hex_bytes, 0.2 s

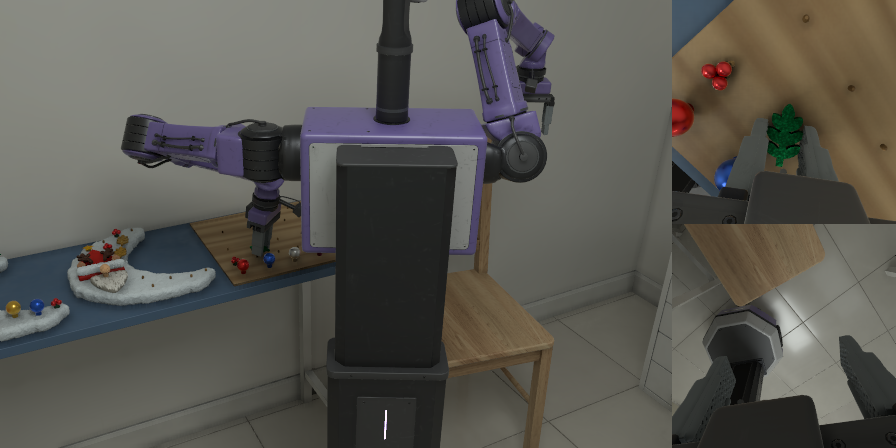R 465 584 1698, 0 100 0, 100 0 -2, 94. L -187 891 1644, -14 99 5, 36 0 93, 29. Base. Camera 927, 0 45 89, 100 -1 0

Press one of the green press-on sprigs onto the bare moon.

800800800800800800000A457487717BA8019B5FD7800800800
